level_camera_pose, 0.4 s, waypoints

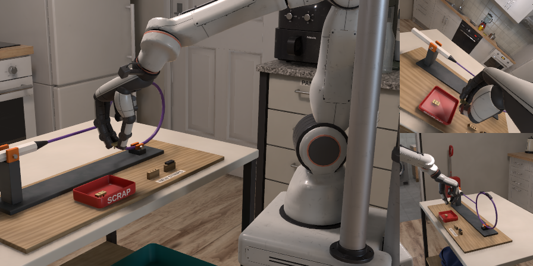R -199 441 1387, 0 100 2, -81 -1 59, 8, tips 21 51 176, 34 80 177, 8 80 178, -15 61 80, -31 59 73. Base. Camera 585, 0 29 96, 100 -1 0
R450610597500600502419499559008t500500500i500500500m500500500r500500500l500500500 B500500500

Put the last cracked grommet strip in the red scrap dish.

R448625592499600501419499559000t502516495i498493498m500491495r500501500l501500500
